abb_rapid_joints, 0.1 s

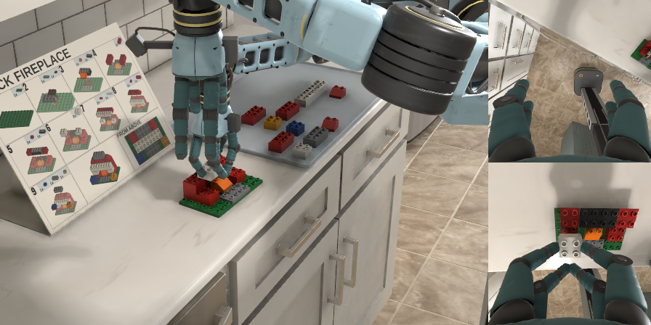R joints 47 19 -57 86 -132 100 -12, 485 -76 1001, -1 0 -100, -45 -89 1, 26, tips 19 -20 130, 19 22 131, -19 5 131, -19 -5 131. L joints 124 61 -108 103 108 -99 130, 453 292 1274, 0 0 -100, 0 -100 0, 112, tips 19 66 131, 19 -66 131, -19 -66 131, -19 66 131. Torso joints 872. Base. Camera 315 1206 1726, 8 -87 -48, -100 -8 -1
T_ROB_R: MoveAbsJ [47.5,18.6,-57.3,85.5,-131.6,99.8,-11.7], vmax, fine, tool0;
T_ROB_R: g_MoveTo 26.0;
T_ROB_R: Set_thumb [19.1,-20.3,130.4];
T_ROB_R: Set_index [18.6,21.9,130.6];
T_ROB_R: Set_middle [-18.6,5.2,130.9];
T_ROB_R: Set_ring [-18.6,-5.4,130.9];
T_ROB_L: MoveAbsJ [124.3,61.3,-107.8,102.8,108.4,-98.7,130.5], vmax, fine, tool0;
T_ROB_L: g_MoveTo 111.7;
T_ROB_L: Set_thumb [18.6,66.1,131.0];
T_ROB_L: Set_index [18.6,-66.1,131.0];
T_ROB_L: Set_middle [-18.6,-66.1,131.0];
T_ROB_L: Set_ring [-18.6,66.1,131.0];
Set_torso [872.0];
Set_base [0.0,0.0,0.0];

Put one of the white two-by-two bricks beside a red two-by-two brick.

T_ROB_R: MoveAbsJ [47.1,18.5,-57.8,84.8,-132.2,98.3,-11.9], vmax, fine, tool0;
T_ROB_R: g_MoveTo 11.6;
T_ROB_R: Set_thumb [19.0,-10.2,127.2];
T_ROB_R: Set_index [18.6,4.4,124.2];
T_ROB_R: Set_middle [-18.6,-13.4,120.9];
T_ROB_R: Set_ring [-18.6,12.4,121.7];
T_ROB_L: MoveAbsJ [124.3,61.3,-107.8,102.7,108.4,-98.7,130.4], vmax, fine, tool0;
Set_base [0.0,-0.2,0.0];
